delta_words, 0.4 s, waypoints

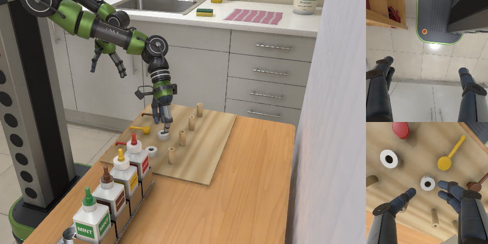R -59 572 966, 0 100 0, -38 0 93, 43, tips 0 -31 145, 12 29 146, -12 30 147. L -321 574 1411, 0 100 0, -95 0 32, 126, tips 0 75 145, 12 -74 147, -12 -74 147. Base. Camera 1394, 1 50 86, 100 -1 0

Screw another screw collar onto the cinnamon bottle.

R down 34 tipaway 0 open 1t500500500i500500500m500500500 L right 0 tipaway 0 B500500500
